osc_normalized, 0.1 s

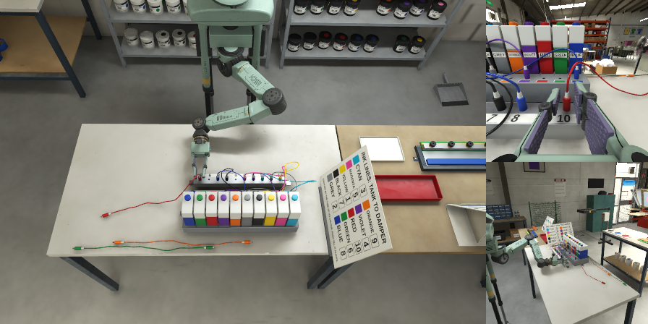R 804 -149 69, 99 -2 -10, -2 -100 0, 24. Base. Camera 1550 -20 1434, -51 4 -86, 3 100 3

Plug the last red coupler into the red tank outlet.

[-0.056, 0.002, 0.015, -0.035, 0.027, 0.000, 0.60, 0.000, 0.000, 0.000]
